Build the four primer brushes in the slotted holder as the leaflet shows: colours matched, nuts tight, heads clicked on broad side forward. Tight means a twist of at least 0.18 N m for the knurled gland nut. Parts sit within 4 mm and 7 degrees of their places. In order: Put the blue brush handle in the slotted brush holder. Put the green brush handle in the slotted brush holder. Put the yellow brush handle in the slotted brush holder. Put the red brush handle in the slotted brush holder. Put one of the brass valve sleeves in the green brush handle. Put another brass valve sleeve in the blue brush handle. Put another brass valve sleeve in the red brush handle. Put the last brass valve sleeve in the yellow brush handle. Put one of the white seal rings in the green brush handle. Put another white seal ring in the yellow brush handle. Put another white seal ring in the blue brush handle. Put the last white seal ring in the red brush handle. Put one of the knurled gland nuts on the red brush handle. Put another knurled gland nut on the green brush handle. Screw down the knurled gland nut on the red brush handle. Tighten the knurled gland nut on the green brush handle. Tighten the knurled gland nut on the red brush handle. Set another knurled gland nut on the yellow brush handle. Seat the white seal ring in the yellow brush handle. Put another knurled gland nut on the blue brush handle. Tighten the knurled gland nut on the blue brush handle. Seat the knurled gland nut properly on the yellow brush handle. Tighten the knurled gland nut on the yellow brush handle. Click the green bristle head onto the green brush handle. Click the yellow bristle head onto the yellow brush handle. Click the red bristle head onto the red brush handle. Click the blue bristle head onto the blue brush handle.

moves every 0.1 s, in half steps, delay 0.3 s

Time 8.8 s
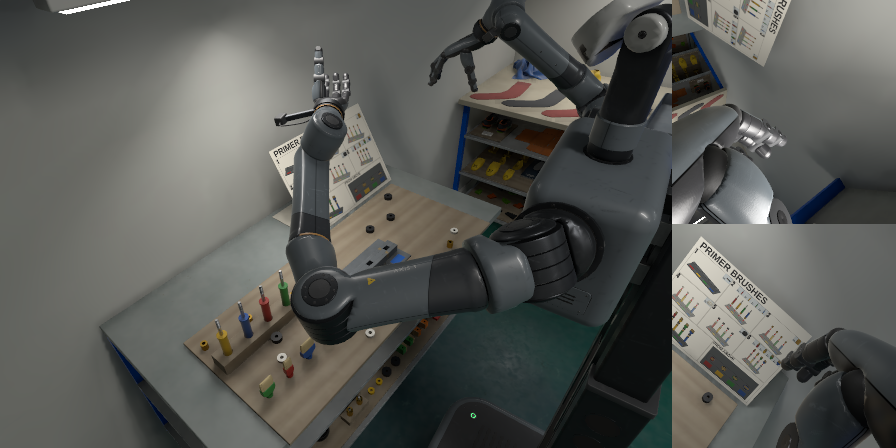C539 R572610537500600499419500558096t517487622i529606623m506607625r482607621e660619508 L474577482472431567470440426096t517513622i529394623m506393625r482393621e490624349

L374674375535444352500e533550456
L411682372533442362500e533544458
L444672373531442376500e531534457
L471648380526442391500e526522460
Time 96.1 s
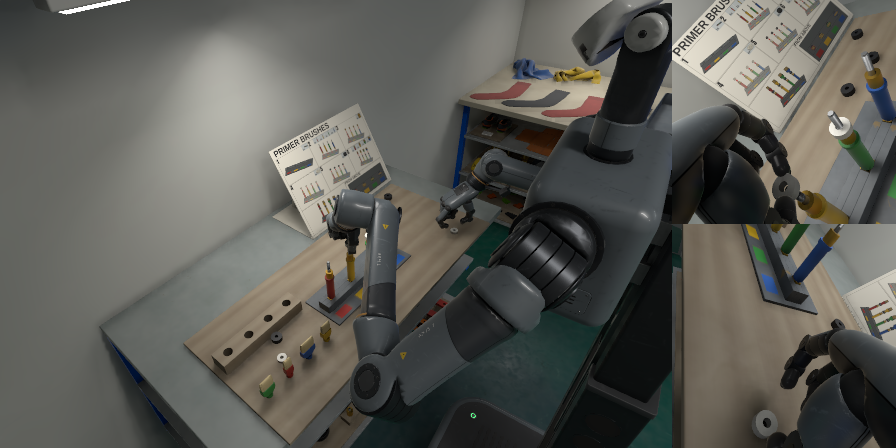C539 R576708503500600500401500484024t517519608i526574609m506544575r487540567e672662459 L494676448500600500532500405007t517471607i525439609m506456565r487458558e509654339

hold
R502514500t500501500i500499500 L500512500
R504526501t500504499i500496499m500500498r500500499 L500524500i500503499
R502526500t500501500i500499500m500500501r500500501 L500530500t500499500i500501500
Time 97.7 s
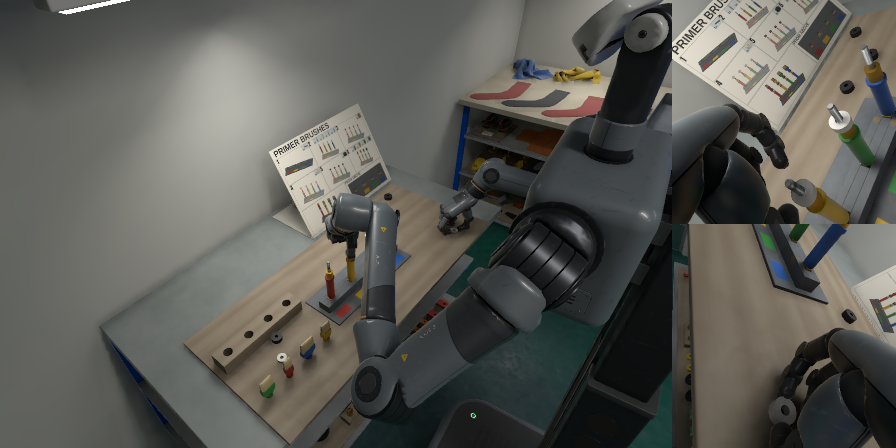C539 R577715503500600499401500484009t518527608i525562609m506544575r487540567e671663457 L492675446500600501529501404022t517480608i526427609m506456573r487460565e509652337

R500486498 L433504426500532500500
R498476500t500504499i500496498m500500497r500500497 L437514428500534500500
R492470498m500500497r500500497 L442522432500534500500e504480470
R471456494500502500500m500500497r500500497 L446532432500534498500e506490481
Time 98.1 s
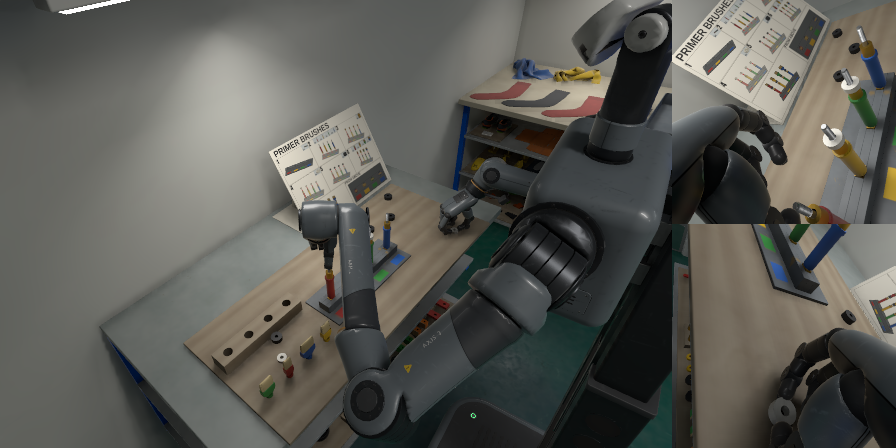C539 R577713503500600500401500484009t518528607i525562608m506544573r487540565e671663457 L479672431500600500508500400024t517481608i526426609m506456574r487460567e507643325

R449442488500504500500m500500497r500500497 L450538435500536500500
R434434481500506500500m500500497r500500497 L450546435500536500500
R425434477500508500500 L451552437500534500500
R419436476500508500500m500500497r500501498 L455558438498534500500
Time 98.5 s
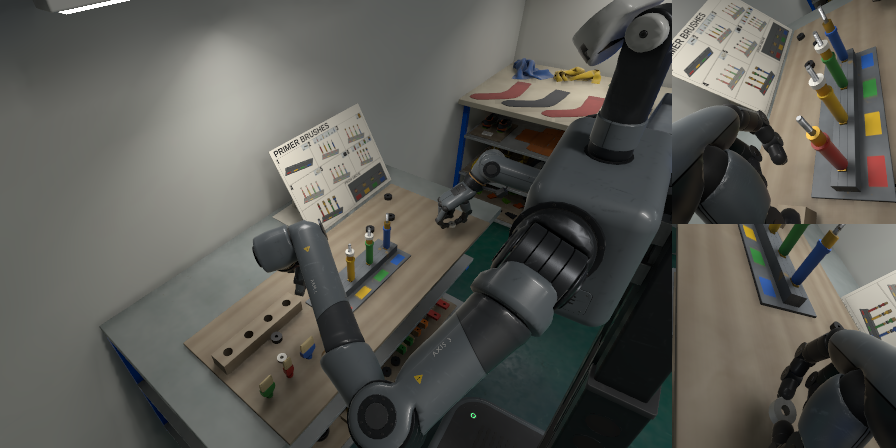C539 R571704501500600500401500486008t517528607i525562609m506544569r487540561e668664460 L467679416500600501481501402024t517481608i526426609m506456574r487460567e508640320

R420440474500508500500 L459564441498534502500
R420440474500508500500e422520534 L463574448500532502500
R420440472500508502500e416518532 L470578457500528502500
R419442468500508502500e412512532 L480570469498522502500
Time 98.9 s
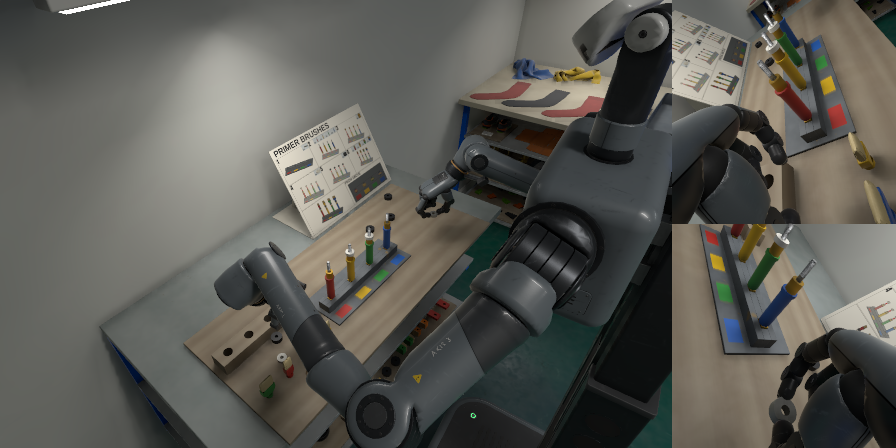C539 R556692497500600500400500491008t517529607i525562609m506544566r487541559e659667466 L458689404501600500460501409024t517481608i526426609m506456574r487460567e507640321

R419444466500508500500 L491554486500514500500
R422446462500506500500 L497530493500506500500
R427452457500506502500
R445470459
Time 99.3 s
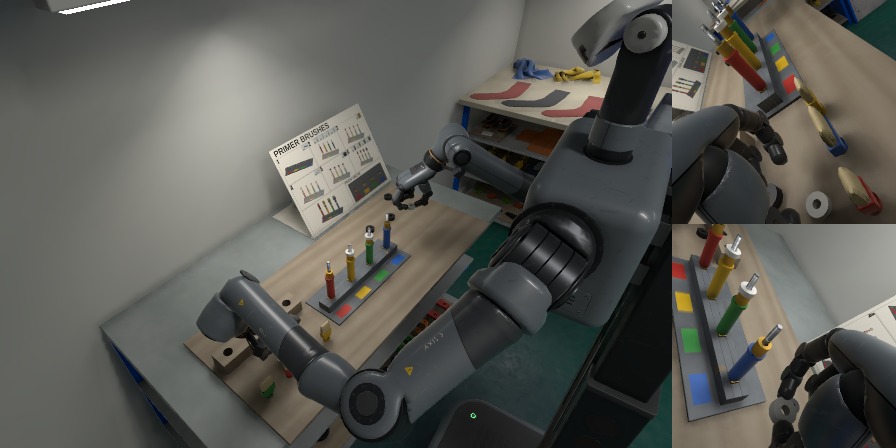C539 R538679490500600500400500497008t517529607i525562609m506544566r487541559e641671474 L453705396500600500443500418024t517481608i526426609m506456574r487460567e506643326

R462488464500504502500
R482500480
R495500493500500500500
R502500500
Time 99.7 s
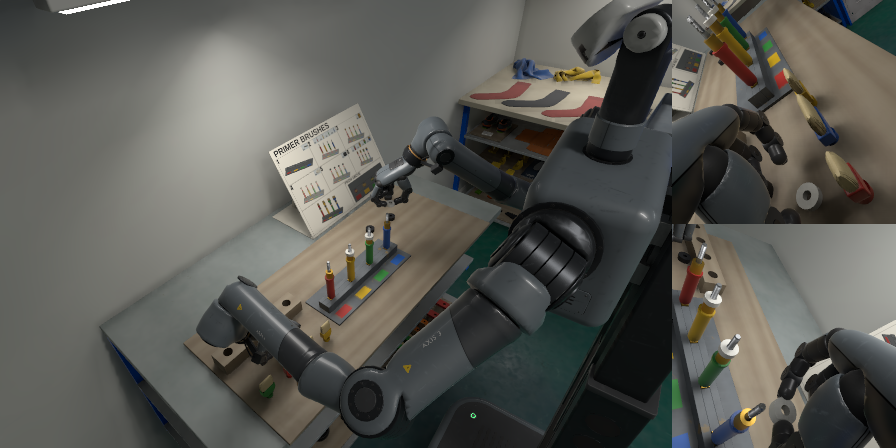C539 R523671480500600500400500501008t517529607i525562609m506544566r487541559e622670478 L452707395500600500442501419024t517481608i526426609m506456574r487460567e506644328

hold
L500500500
hold
R500502500
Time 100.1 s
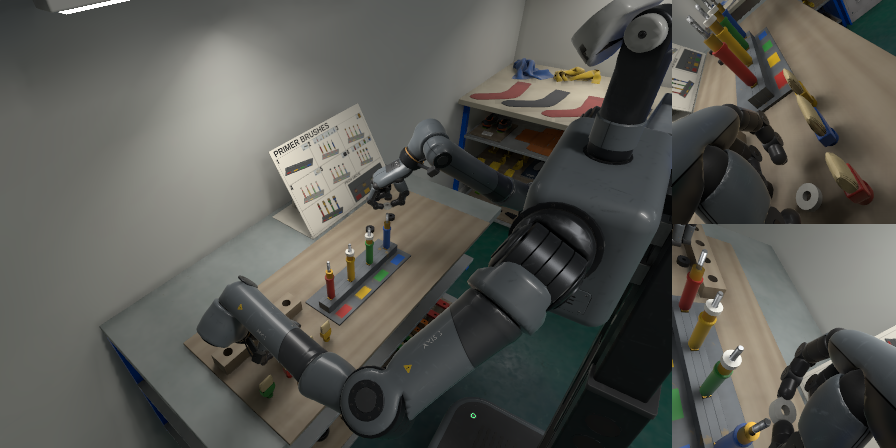C539 R522671480500600500400500501008t517529607i525562609m506544566r487541559e621670478 L453707395500600500442500419024t517481608i526426609m506456574r487460567e506644328

R502512500
R502520500
R502520500
R500514500
R500512500
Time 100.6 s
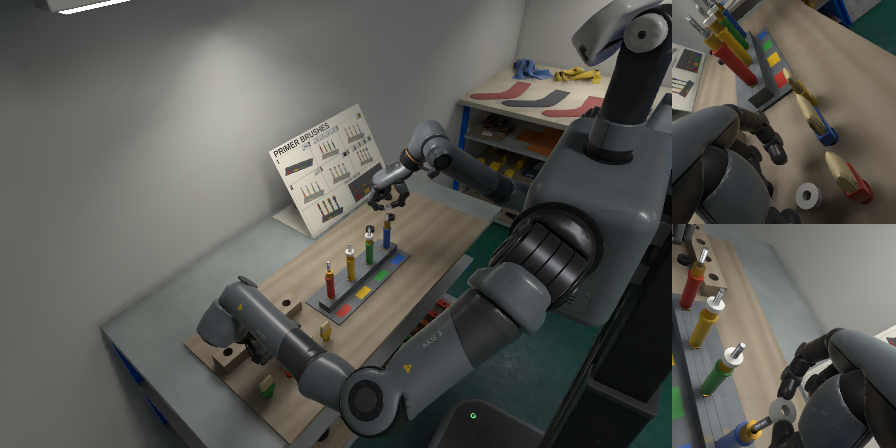C539 R523673480500600500400500501008t517529607i525562609m506544565r487541559e623671477 L452707395500600500442500419024t517481608i526426609m506456574r487460567e506644328

R500512500
R500512500
R500510500
hold
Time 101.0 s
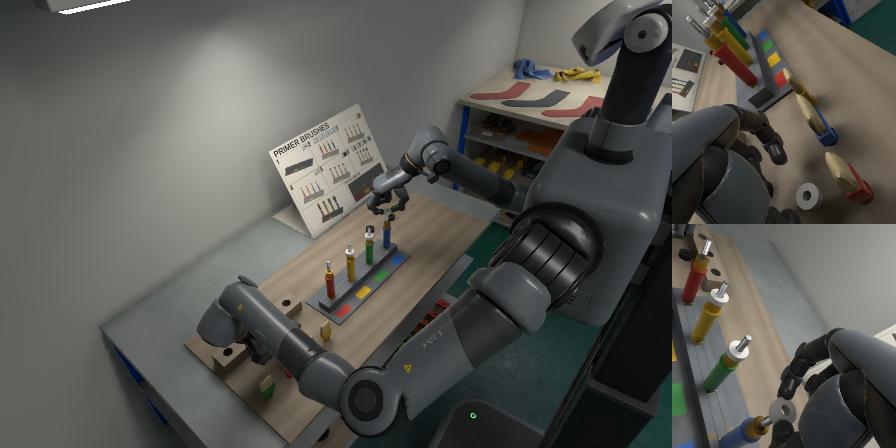C539 R523676480500600500400500501008t517529607i525562609m506544566r487541559e624671477 L452707395500600500442500419024t517481608i526426609m506456574r487460567e506644328

hold
hold
R500512500 L503512495t500499500i500501500
R500524500t501502500r500501499 L506524491t501497499i500503499m500500499r500500499
R502530500t500501500i500499500r500501500 L505526493t500498500i500502500m500500501r500501500
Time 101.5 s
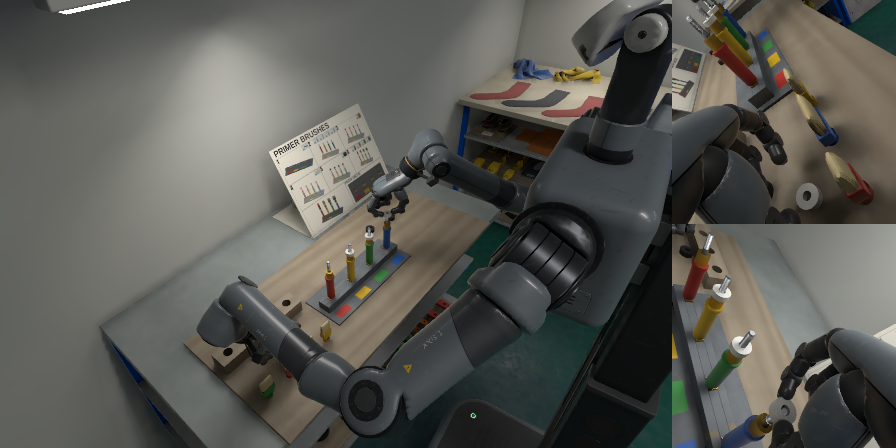C539 R523677480500600500400500501008t517529607i525562609m506544566r487541559e625671476 L453707395500600500442500419024t517481608i526426609m506456574r487460567e506644328

R502528500t500499500i500501500r500499500 L503520496m500500501r500500499
R500520500t500499500r500499501 L502518500t500497500i500503500m500500498r500500498
Rt500498500i500502500 L500516500i500504500m500499500r500500501
R500502500t500497501i500503500 L500508500t500496500i499505500m500500501r500500501
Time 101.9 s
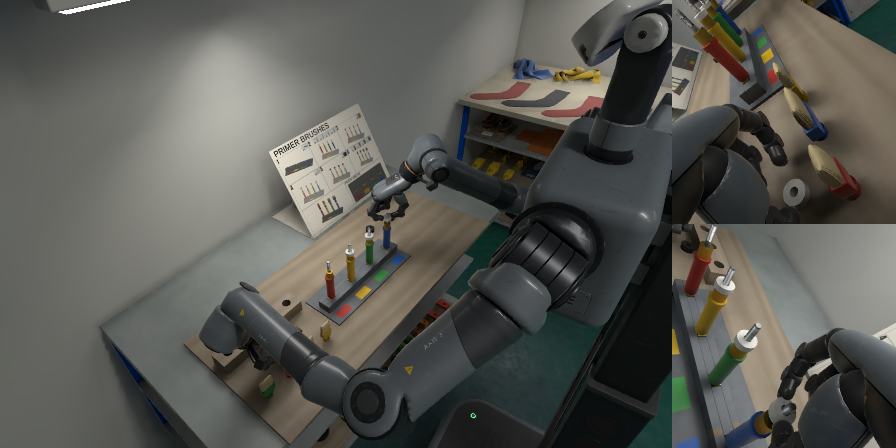C539 R523682480500600500400500501008t517528608i525562609m506544565r487542558e627672475 L453712394500600500442500419021t517479607i526428609m506456575r487460566e507645328

R500500500t500494500i501507500m500500502r500500501 L500502500t500497500i500505500m500500501
R500484500t500496500m500500505r500499504 Li500505500
R502468502m500500506r500499506 Lt500498500i500505500
R500458508500502500500m500500506 Lt500498500i500505500
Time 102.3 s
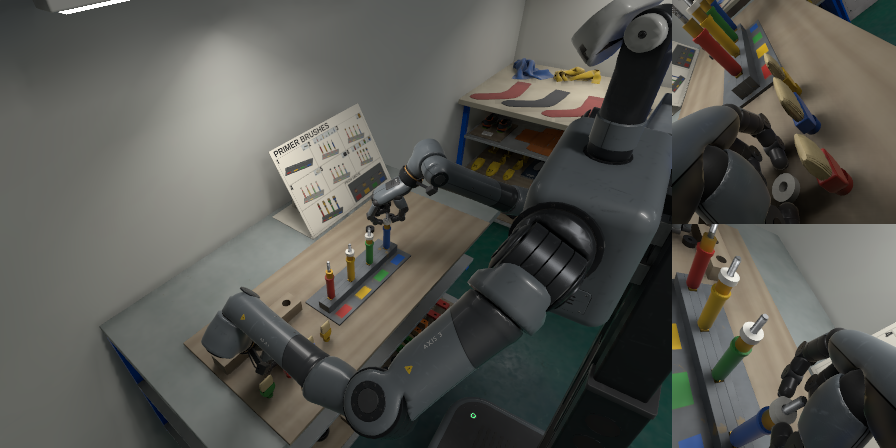C539 R523684480500600500400500501011t517526608i526564609m506544565r487541559e628672475 L453714394500600500442500419017t517477607i526431609m506456574r487460566e507646329

R503458517500506500500m500500505r500500504 Lt500497500i500505500
R513474537500510500500 Lt500496500i500505500
R527494558500514500500 L500500500t500501500i500501500
R546502568500518500500r500500501e536502495 L500492500t500499499i500502498m500500499r500500499
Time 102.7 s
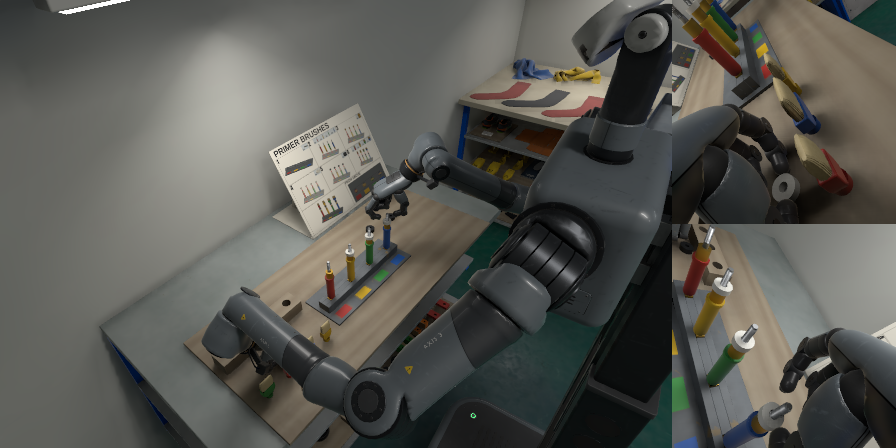C539 R523679480500600500400500502018t517522608i526570609m506544571r487540564e626671476 L453714394500600500442500419011t517474607i525437609m506456575r487460567e507646329

R557500570500520500500 L500484500t501497499i500503498m500500497r500500497
R564494566500520500500 L502472500500498500500t501495499
R566490558502518498500 L505462503500492500500m500500497r500500497
R556490546502514498500 L515442517500482500500t500497499i500504499m500500497r500500497
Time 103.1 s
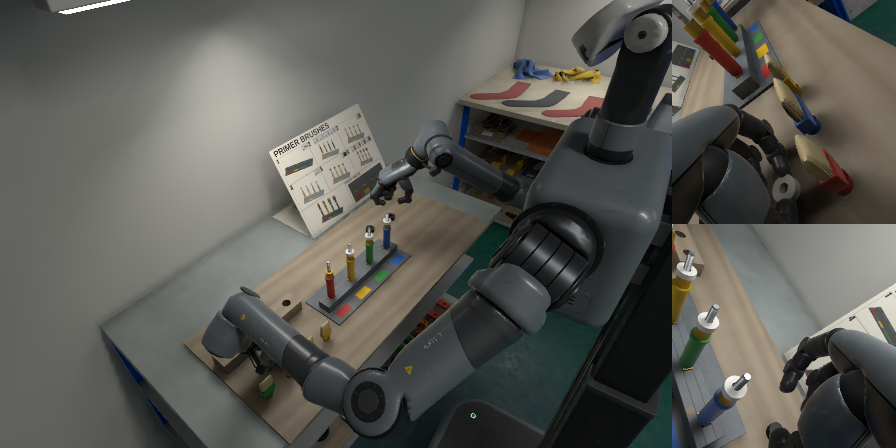C539 R530676494499600499401500514018t517522608i526570609m506544575r487540566e632671477 L453713394500600500442500419009t517474607i525440608m506456574r487460566e507646328

R540492532500510500500 L523426529500470500500m500500497r500500497
R523496517 L531426537500464500500m500500497r500500497
L535432541500462500500
R500500500 L536440544500462498500i500504498m500500497r500499498
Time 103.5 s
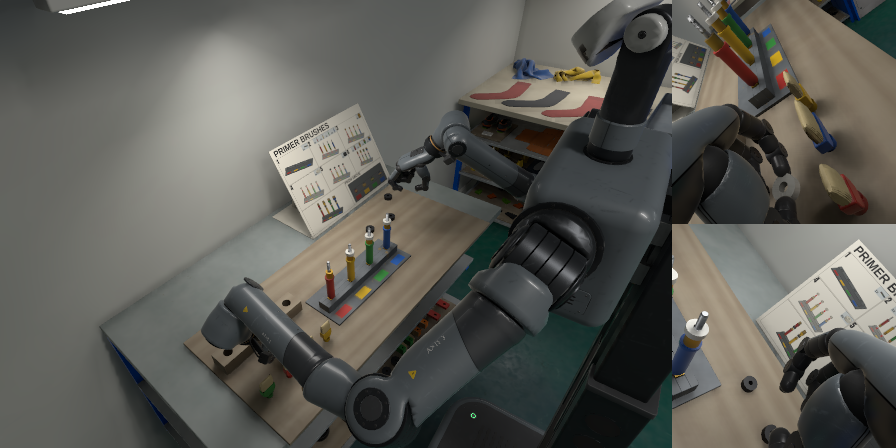C539 R542674504500600500403500525018t517522608i526570609m506544575r487540567e639670476 L455705396500600500448500415008t517472607i525439609m506456571r487460563e508644324

L536446546500462498500
L535448548500462498500
L539450549500462500500m500499499r500499499
L541452551500462500500
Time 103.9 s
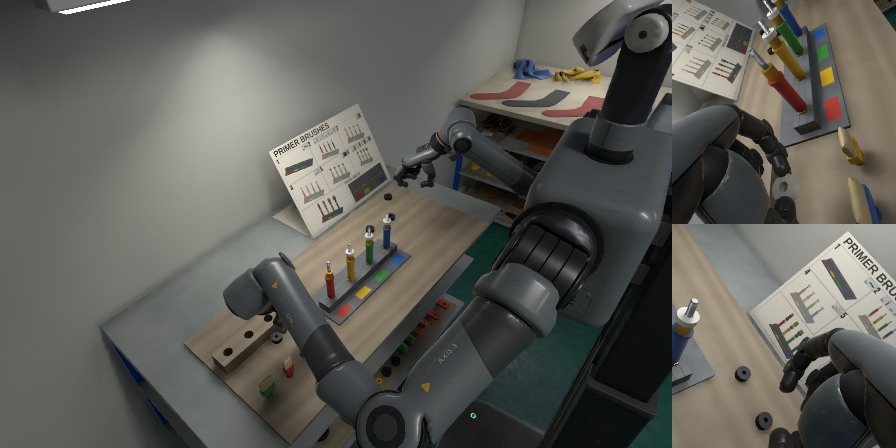C539 R545673506500600500404500527018t517522608i526570609m506544575r487540567e640670475 L463688406500600500477500403007t517471607i525439609m506456567r487459559e511641316

L541454553502462500500
L543456561500462498500
L546460568500464498500
L540474565500470500500
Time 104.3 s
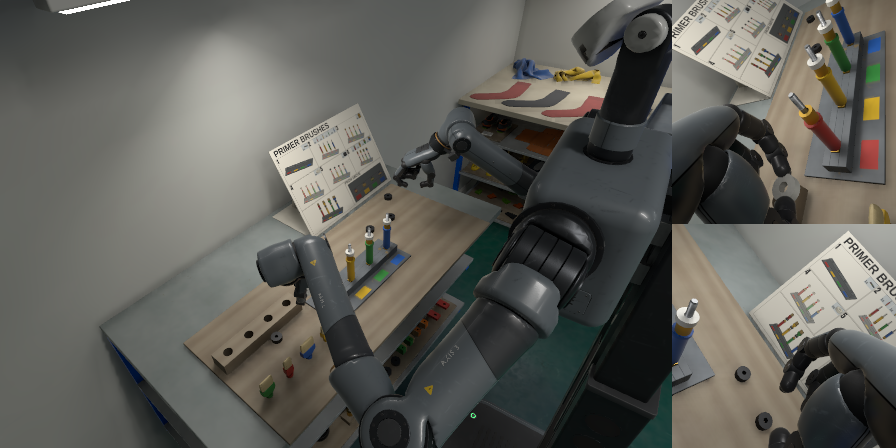C539 R545673506500600500404500527018t517522608i526570609m506544575r487540567e640670476 L471678417500600499506499400008t517471607i525439609m506455565r487458558e512641316

L532488555500478500500
L518496532500488500500
hold
L500500500502500500500
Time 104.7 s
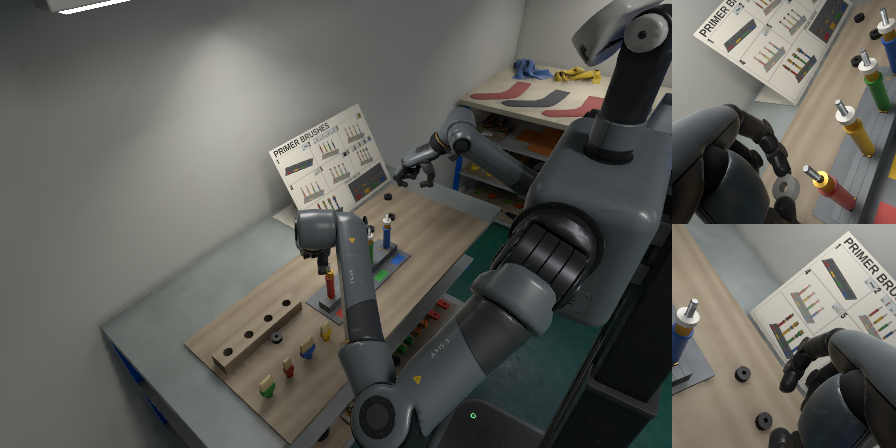C539 R545673507500600500404500527018t517522608i526570609m506544575r487540567e640670476 L480671431500600499530499405008t517471607i525439609m506455565r487458558e508645325

L500500498
hold
hold
hold
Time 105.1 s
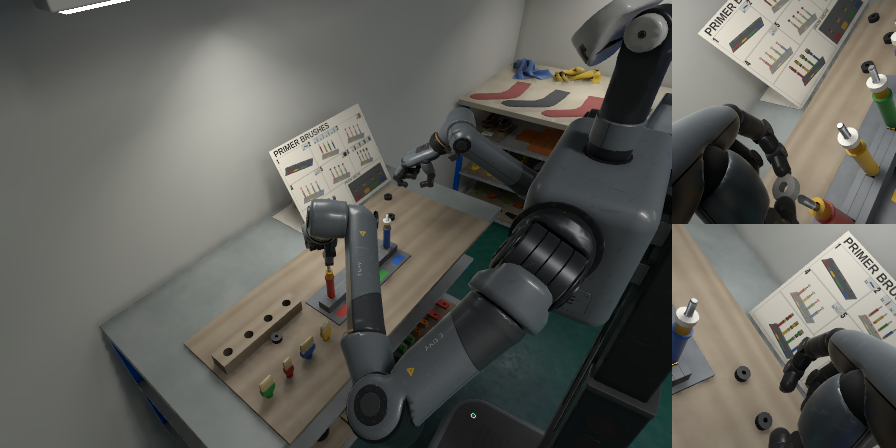C539 R544673506500600500404500527018t517522608i526570609m506544575r487540567e640670476 L481670433500600500533500406008t517471607i525439609m506455565r487458558e508646326

hold
L498510500
L498520498
L500520498
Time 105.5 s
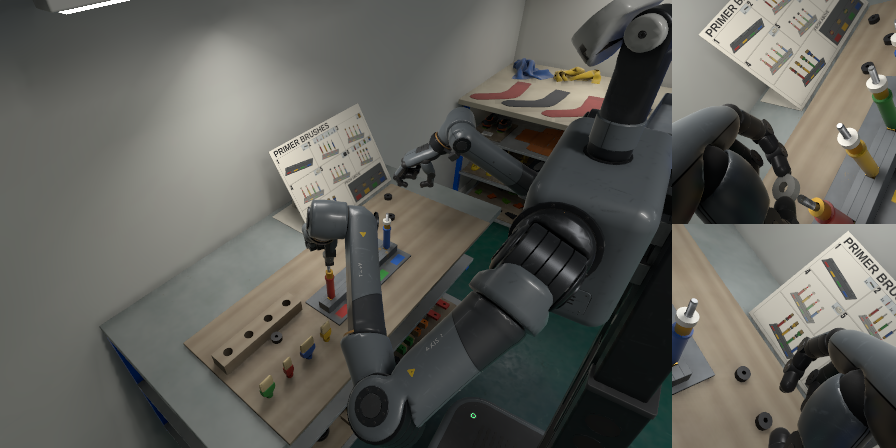C539 R545673507500600500404500527018t517522608i526570609m506544575r487540567e640670476 L481670433500600500533500406008t517471607i525439609m506455565r487458558e508646326

L500514500
L500512500
L500512500
L502510500
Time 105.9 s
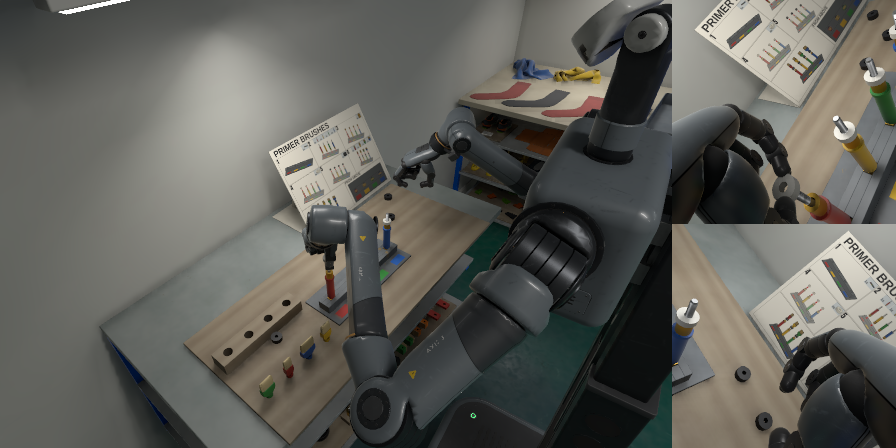C539 R544673506500600500404500527018t517522608i526570609m506544575r487540567e640670476 L481674433500600500533500406008t517471607i525439609m506455565r487458558e509647325

L502510500
hold
hold
hold
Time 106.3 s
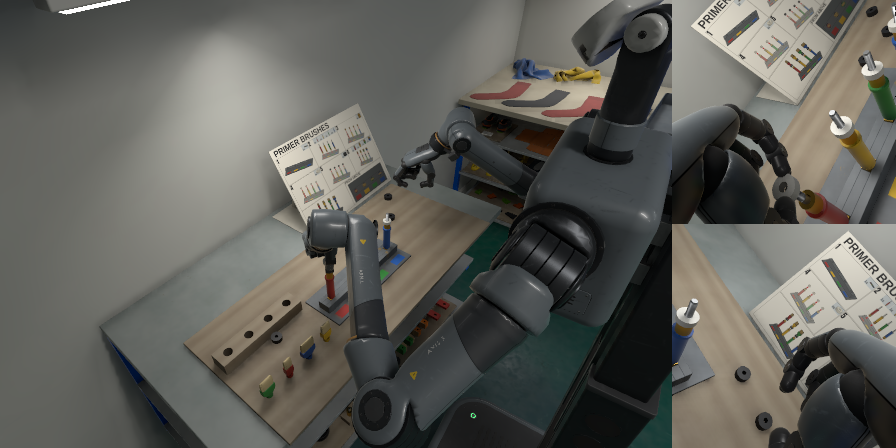C539 R544673506500600500404500527018t517522608i526570609m506544575r487540567e640670476 L481676433500600500533500406008t517471607i525439609m506455565r487458558e510648325

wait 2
Rt500498504i500504506m500500505
Rt500489512i501515514m500505522
Rt500475515i502528515m500529543
Rt500470511i503530508m500552544
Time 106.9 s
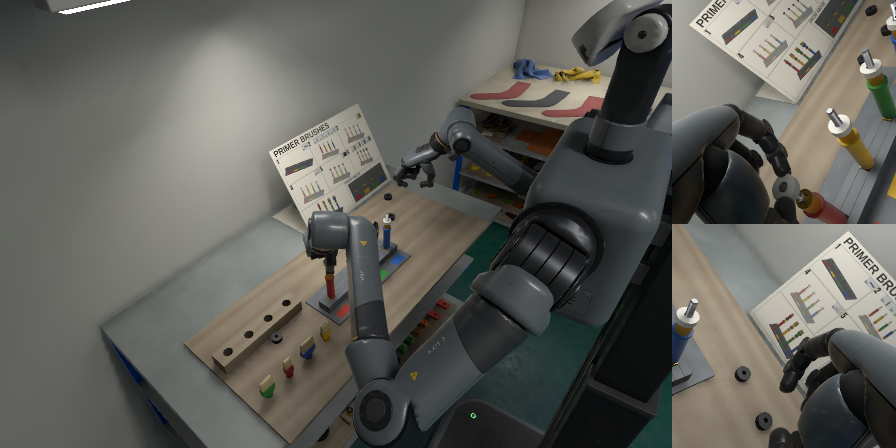C539 R545673506500600500404500527019t517522608i526571610m506543575r487540567e640670476 L481677433500600500533500406008t517471607i525439609m506455565r487458558e510648325

Rt500475503m500553528
Ri501508498m500539508
Rm500519500
Rm500509499
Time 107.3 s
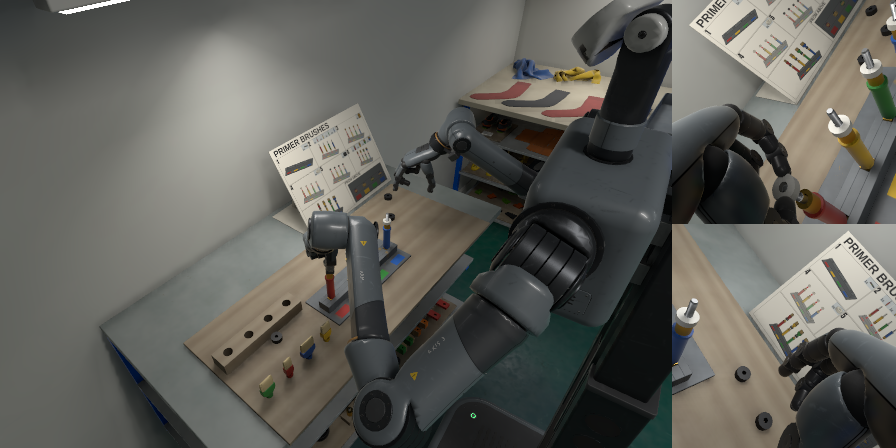C539 R545673506500600500404500527087t517492623i529604624m506588625r487540567e640670476 L481677433500600500533500406008t517471607i525439609m506455565r487458558e510648325

R500502502t500502501i500499501m500497500 L500502500
R492516509t500508502i499494500m500489500 L500512500
R485530515500502500500t500511502i499489500m500488500 L500524500t501499500
R482538519500504500500t500513501i499489500m500489500 L500530500i500501499
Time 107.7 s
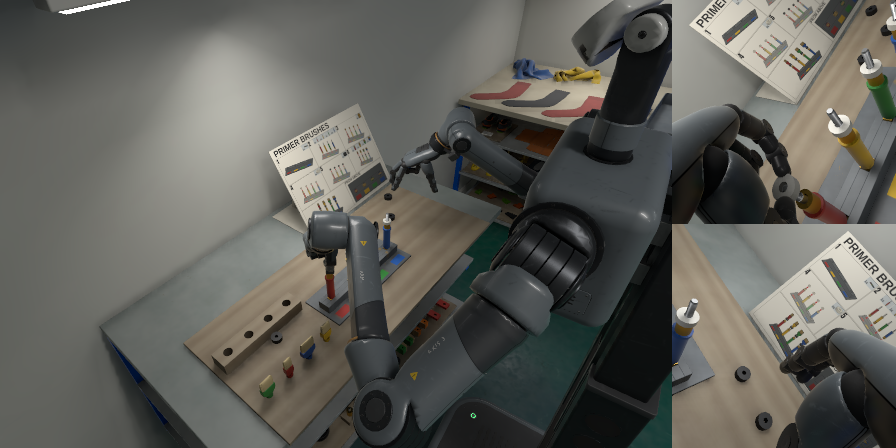C539 R544674507500600500404500527096t517487622i529602625m506606625r487540567e640670476 L481677433500600500533500406008t517471607i525439609m506455565r487458558e510648325

R482538521500504500500i499490500m500488500 L500528500t500501500i500499500
R482538521500504500500i499490500m500488500 L500518500t500501500i500498500
R480538520i499490500m500488500 L500510500t499502500i500498500
R480538520502504500500t500502498i499492500m500495500 Lt500503500i500498500
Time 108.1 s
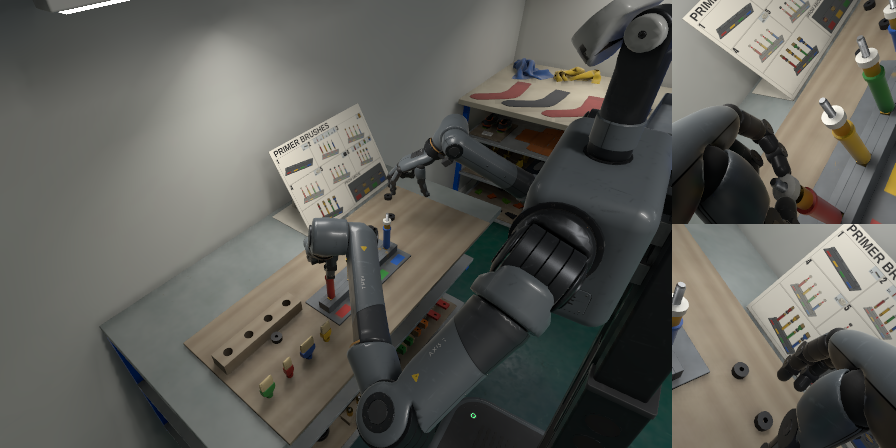C539 R541680510500600500404500529077t517498624i528591625m506593625r487540567e640670475 L481682433500600500533500406008t517472608i525439609m506455565r487458558e511649325

R482538521502504500500t500508500m500495500 L500498500t500506501i501493500m500500501r500500501
R482538519500504500500t500511500 L500480500t500505500m500501505r500501504
R482538519500504500500t500501500i500498500m500498500 L500462498t500500499i500497500m500501507r500502506
R482538521502504502500t500503499i500496499m500496499r500500498 L497462495500492500500t500504499i500495499m500501507r500501506
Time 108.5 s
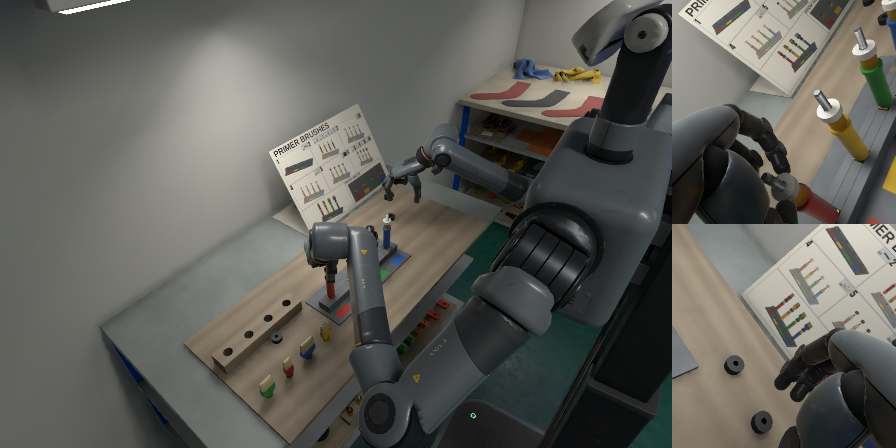C539 R537690515500600500405500532058t517505624i526579625m506580625r487540567e637671475 L481684433500600500533500406014t517475608i526435609m506455566r487458558e512650325

R482538521502504502500i500500499m500499500r500501500 L491474492500484500500t500506500i501493500r500501504
R482538519500504500500t500505500i500501500r500500501 L484490487502478500500m500500503r500500503
R484534517t500502500i500501500m500501500r500500501 L479504484502474500500
R490520510t500505500i500498500m500498499r500500499 L477514481502468500500
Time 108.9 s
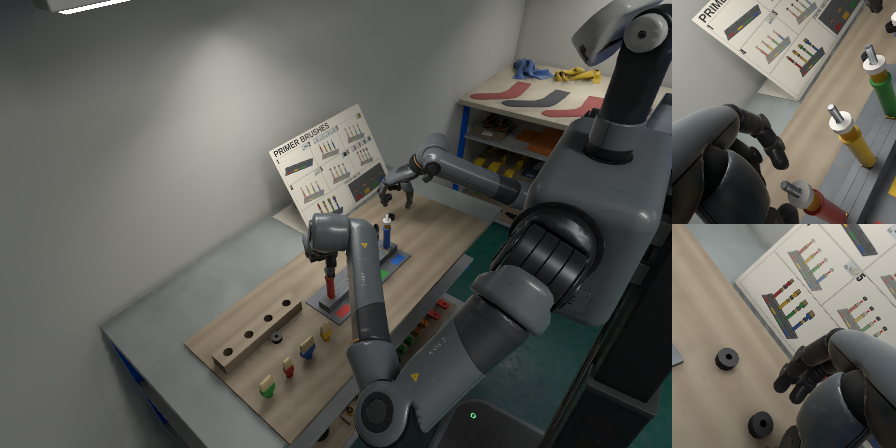C539 R533698519500600500406500534049t517511623i526576624m506576624r487540566e634671475 L480677432500600500538501408022t517480607i526428609m506456573r487460565e511649325

Rt500501500i500499500m500501500r500500499 L479518482504464503500
Rt500502500i500501500r500500501 L481520482504462503500
Rr500500501 L483518484504462501500
L483518484504464501500
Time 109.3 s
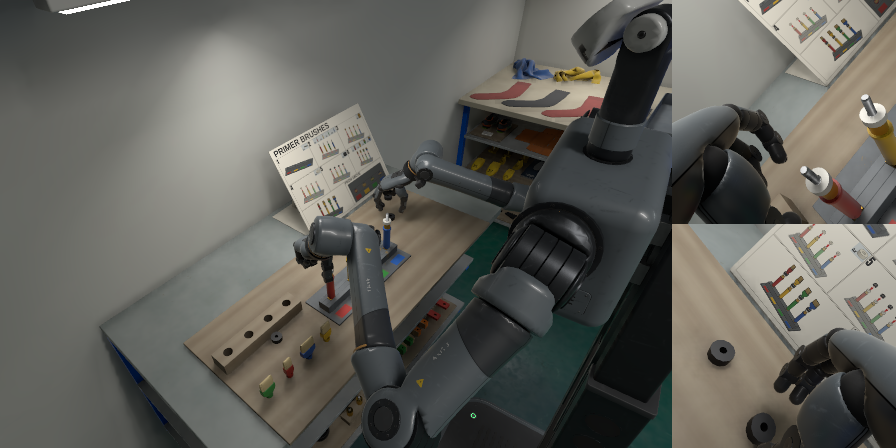C539 R530703522500600500406500535045t517515623i526576624m506576624r487540566e631671476 L475679429499600503559503419027t517484608i527424609m506456575r487460567e515652323

L483518484504464501500
L482518486504464501500
L484518487502462500500
L486516487504462501500
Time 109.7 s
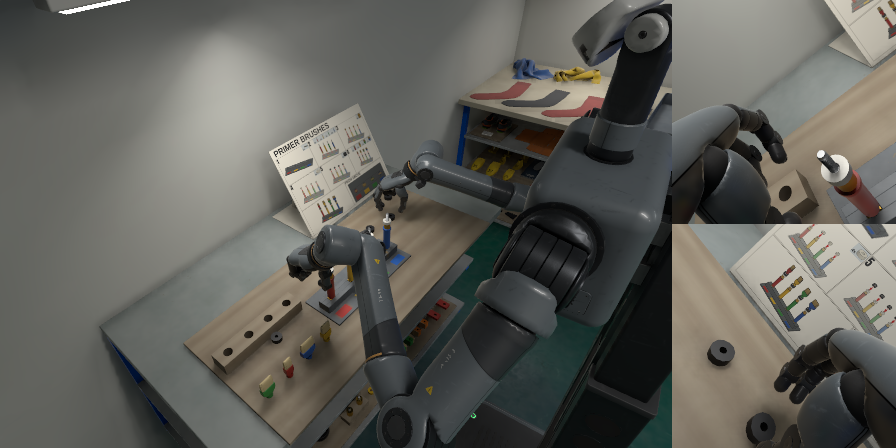C539 R530703522500600500406500535046t517515623i526578625m506578625r487540567e631671476 L472683425497600505579506439027t517484608i527424609m506456575r487460567e520657324

L484516487504464501500
L484518487504464501500
L484516487504464499500e511514516
L484516487504462499500
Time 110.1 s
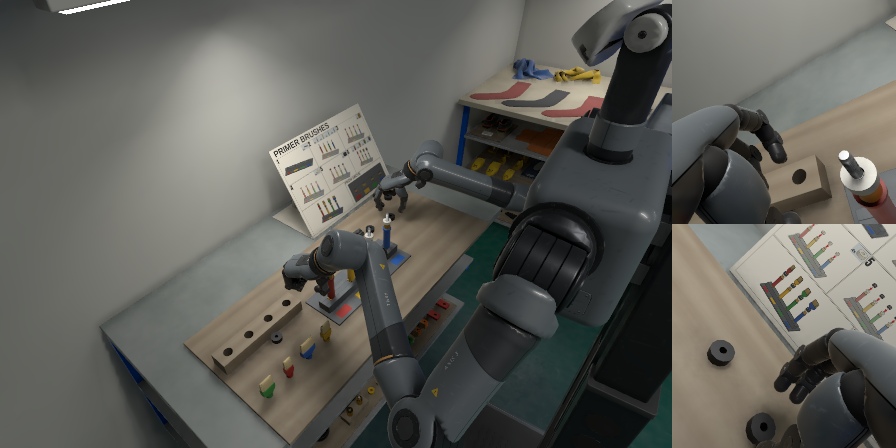C539 R530703522500600500406500535046t517516623i526578625m506578625r487540567e631671476 L468686422495600507593507463027t517484608i527424609m506456575r487460567e524662327

L484516487504462499500
L486518487504464499500
L484516487504464499500
L484516487504464499500
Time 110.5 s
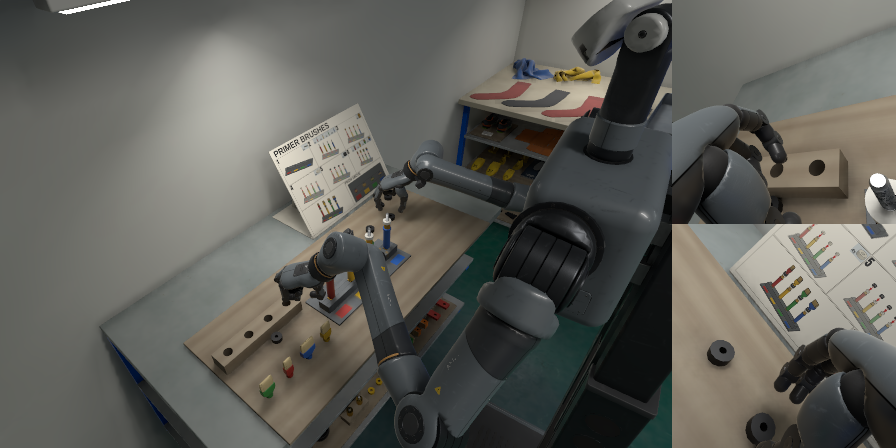C539 R530703522500600500406500535046t517516623i526578625m506578625r487540567e631671476 L465690419494599510599507491027t517484608i527424609m506456575r487460567e527665331

L484516487506464499500
L484518487507464497500
L484518487505462497500e503508525
L484518487505462497500
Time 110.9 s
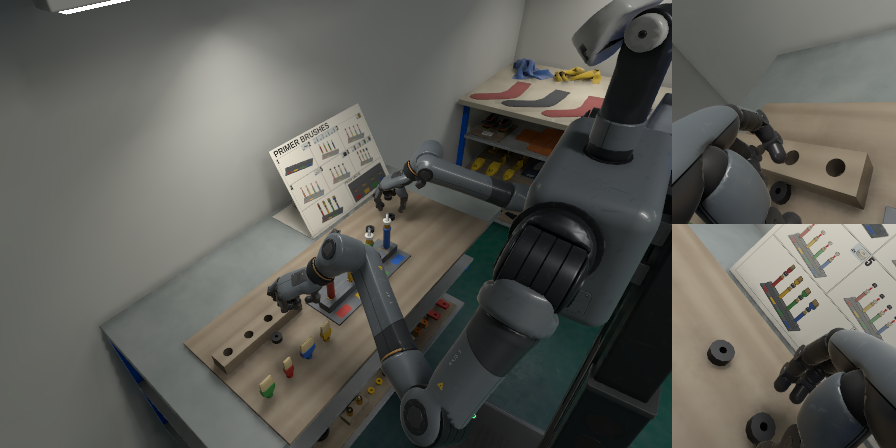C539 R530703522500600500406500535046t517516623i526578625m506578625r487540567e631671476 L462693417492599511599506515027t517484608i527424609m506456575r487460567e529668335

L483518484507464497500
L481520484507464497500
L481520484505464497500
L479522482507464497500
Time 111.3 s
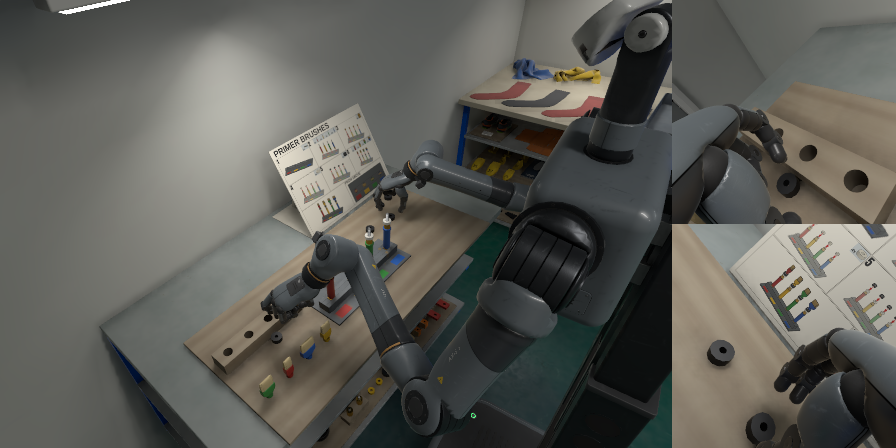C539 R530703522500600500406500535046t517516623i526578625m506578625r487540567e631671476 L458697414491599514590503543027t517484608i527424609m506456575r487460567e531670341

L479524482507466497500
L481520484505470497500
L484516487504478499500
L491508492502488498500
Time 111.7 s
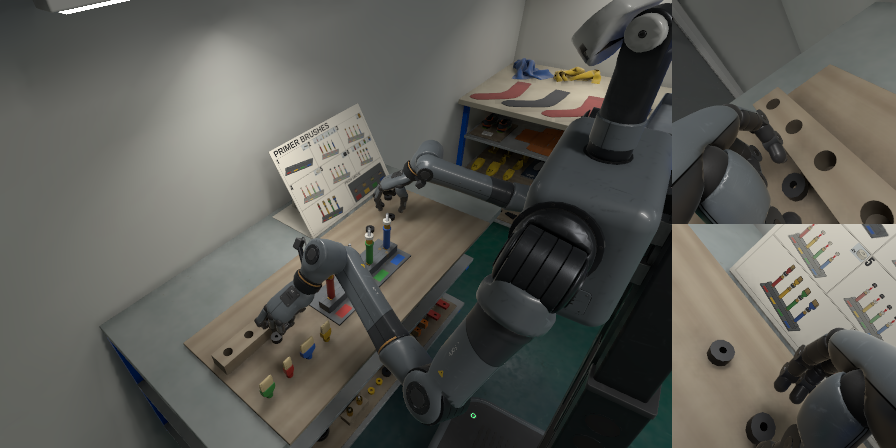C539 R530703522500600500406500535046t517516623i526578625m506578625r487540567e631671476 L453703409489598516573497568027t517484608i527424609m506456575r487460567e532672348

hold
hold
L500500500
L498504498t501497500i500503500
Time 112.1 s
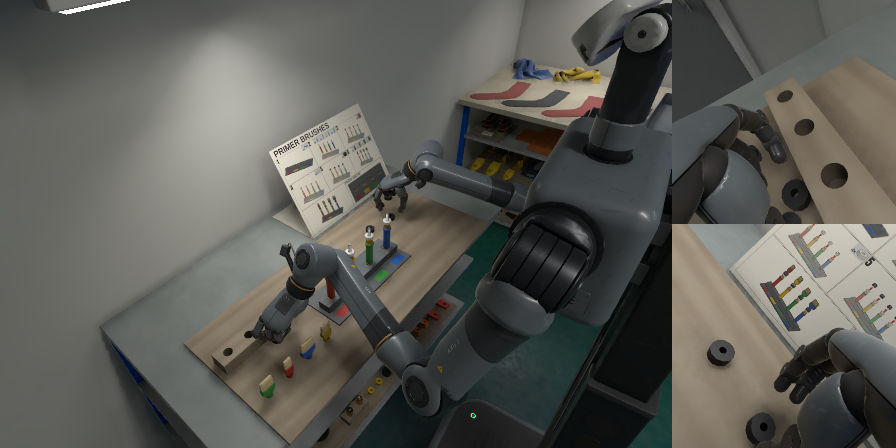C539 R530703522500600500406500535046t517516623i526578625m506578625r487540567e631671476 L451705407488598517566495575027t517484608i527424609m506456575r487460567e532672351

L495518493t501497499i500503499m500500499r500500499
L492532488500500502500t500497500i500502500m500500501r500500501e500500488
L493536493t500498499i500502499m500500499r500500499e500500490
L498532498t500499500i500502500m500500501r500500501
L502526500t500496500i500505500
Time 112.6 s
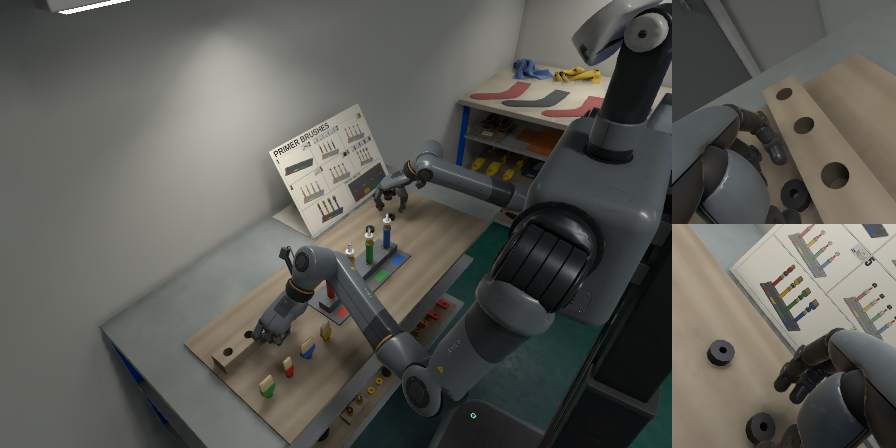C539 R530703522500600500406500535046t517516623i526578625m506578625r487540567e631671476 L450708406488598517566495575024t518482608i526426609m506456574r487460566e532672351

L502518500
L500510500t500496500i500505500
Li500505500
Lt500498500i500505500
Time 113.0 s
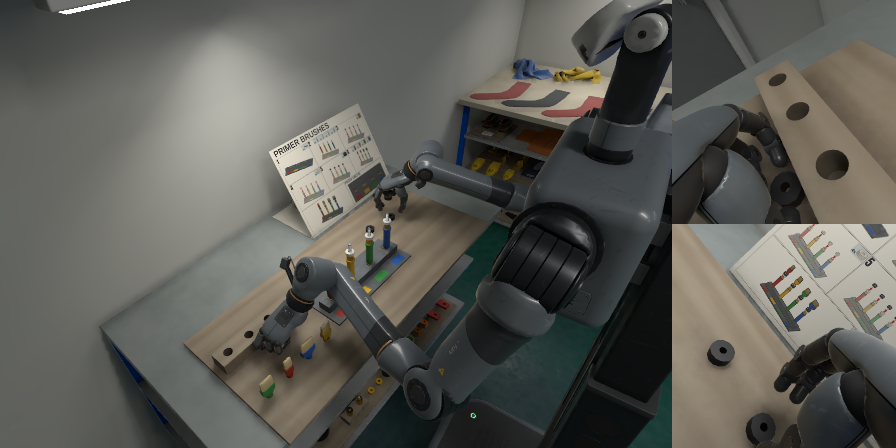C539 R530703522500600500406500535046t517516623i526578625m506578625r487540567e631671476 L450714406487598517566496575018t517478608i526430609m506456575r487460567e533672349

Lt500498500i500504500
Lt500497500i500504500
Lt500501500i500501500m500500499r500500499
Lt500498499i500502499m500500498r500500498
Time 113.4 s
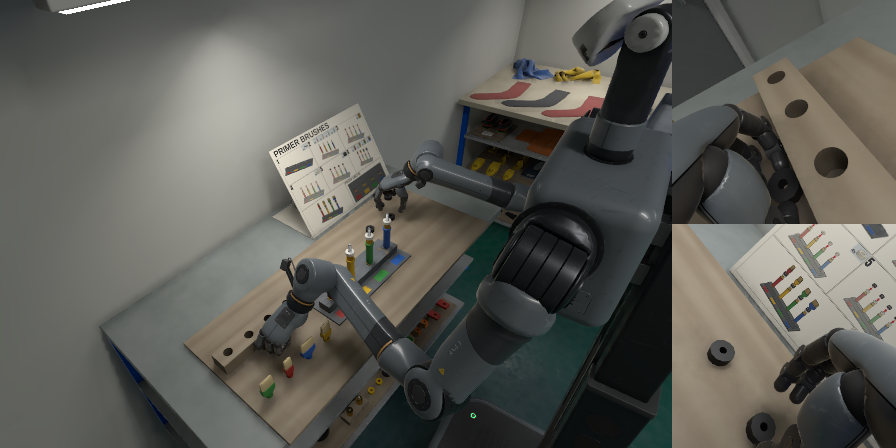C539 R530703522500600500406500535046t517516623i526578625m506578625r487540567e631671476 L450715406487598517566496575013t518476608i526435608m506456575r487460567e533672349

L504502501i500502499m500500497r500500497
L513500498t501496499i500503499m500500497r500500497
L524498494t500497499m500500497r500500497
L534496492i499504499m500500497r500500497
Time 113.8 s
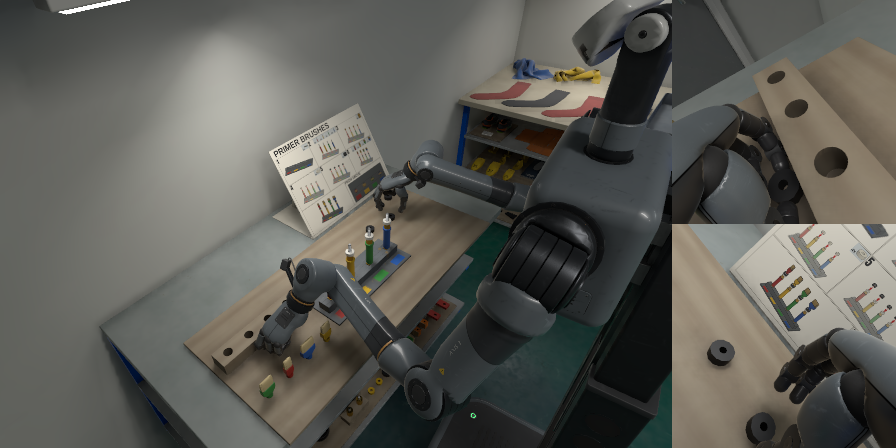C539 R530703522500600500406500535046t517516623i526578625m506578625r487540567e631671476 L450715406487598517566496575012t517475607i526436608m506456574r487460565e533672349

L534498492t500499499i500503499
L521502496t501500500i500501500m500500501r500500501
Lt500501500i500500499
L500502500t500502500i500499499
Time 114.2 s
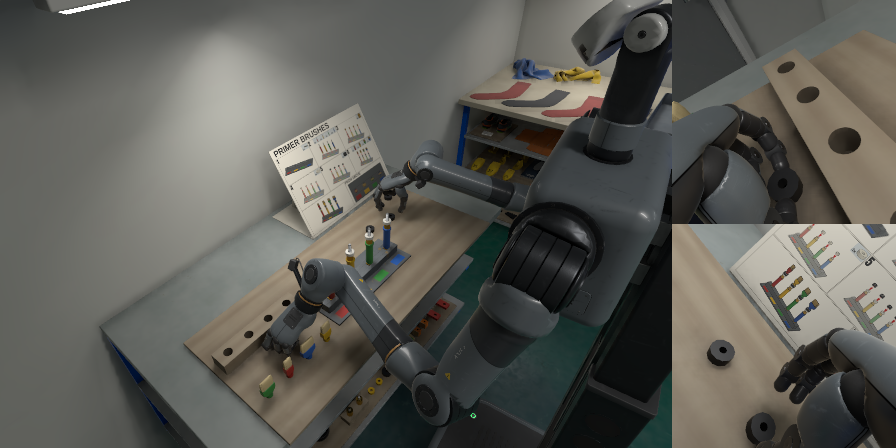C539 R530703522500600500406500535046t517516623i526578625m506578625r487540567e631671476 L456714405487598517566495575011t517473607i526436609m506456570r487460562e536673348

L500500500t500503500i500498499
L500484500t500503500i500497500
L500468500t500506500i500493500m500500501r500500501
L500462500i501493501m500500502r500500502
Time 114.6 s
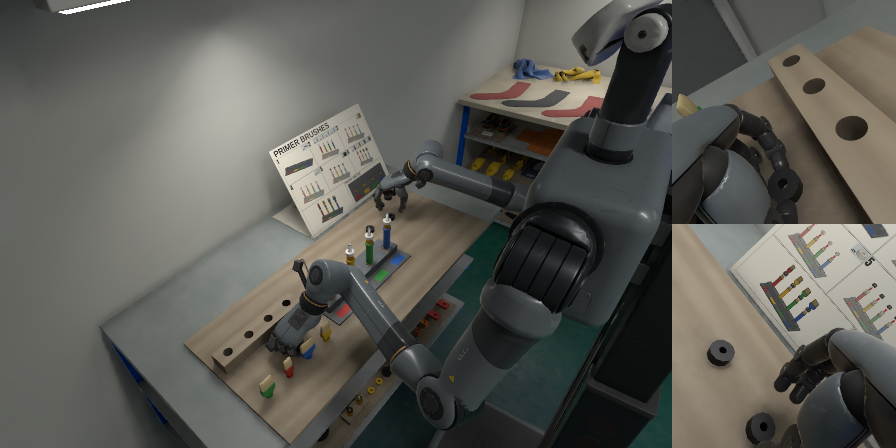C539 R530703522500600500406500535046t517516623i526578625m506578625r487540567e631671476 L457715404487598517566496575014t517475607i526435608m506456572r487460564e538674346

L500466500m500500502r500500502e490496498
L500478500m500500502r500500502
Li500499500
Li500499500m500500501
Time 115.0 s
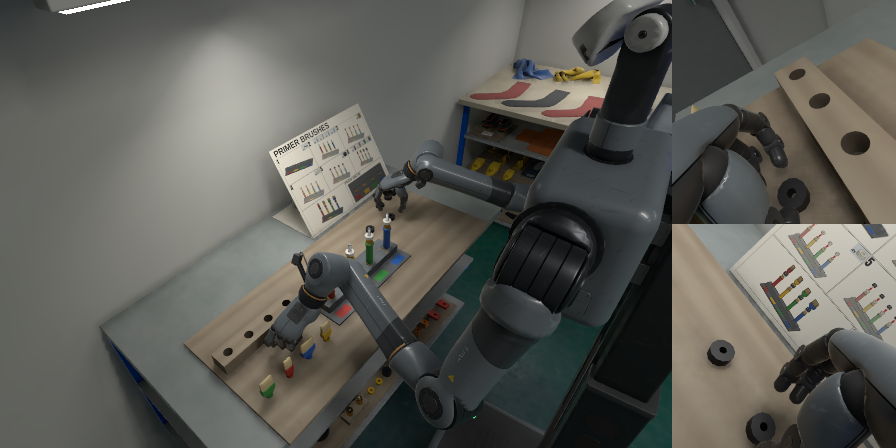C539 R530703522500600500406500535046t517516623i526578625m506578625r487540567e631671476 L457708404487598517566495575023t517481607i526427609m506456573r487460565e537673346

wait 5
L500500502
hold
L500500500
hold
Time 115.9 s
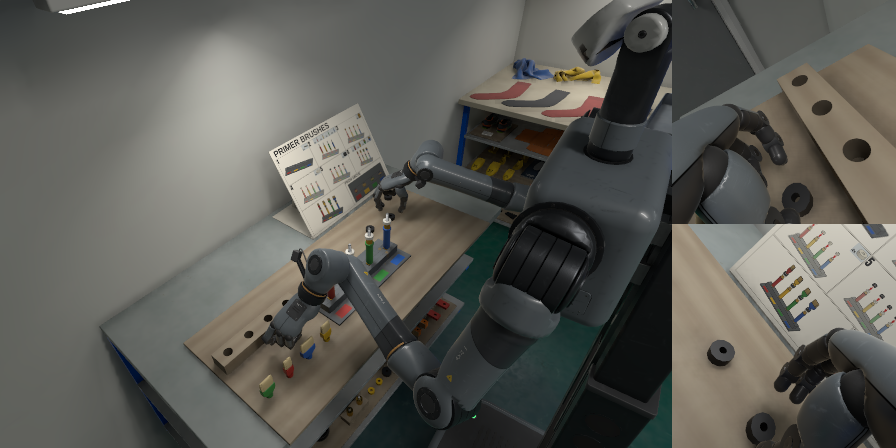C539 R530703522500600500406500535046t517516623i526578625m506578625r487540567e631671476 L457707404487598517566496575024t517481607i526426609m506456575r487460566e536673346

Lt500501501i500499502m500500501
Lt500505508i500492510m500499512
Lt500515514i501480515m500485534
Lt500526514i502474512m500463546
Lt500525507i502480505m500442537
Lm500455517
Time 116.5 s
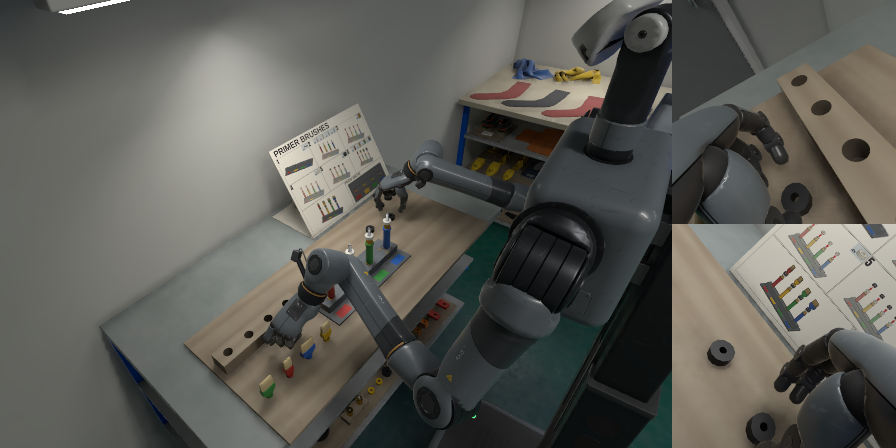C539 R530703522500600500406500535046t517516623i526578625m506578625r487540567e631671476 L457707404487598517566496575034t517487615i527417619m506455588r487460566e536673346

Lt500507499i500495499m500472502
Lt500504499m500487499
hold
Li500499500
